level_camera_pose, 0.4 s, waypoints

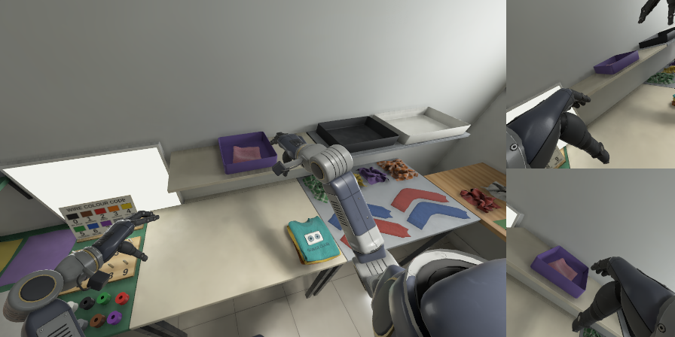R 88 389 485, -15 88 45, -29 -47 83, 96, tips 15 -12 123, 21 106 124, 4 107 125, -13 107 122, -29 105 102. L -313 525 274, 33 86 39, -5 42 -90, 96, tips 15 12 123, 21 -104 125, 3 -106 126, -13 -107 122, -28 -103 103. Base. Head -15 42. Camera 1704, 0 67 74, 100 0 0
R522597371485588545471453583096t500500500i500500500m500500500r500500500l500500500 L422631318533586539495542410096t500500500i500500500m500500500r500500500l500500500 B500500500 E500500

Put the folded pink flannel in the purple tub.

done
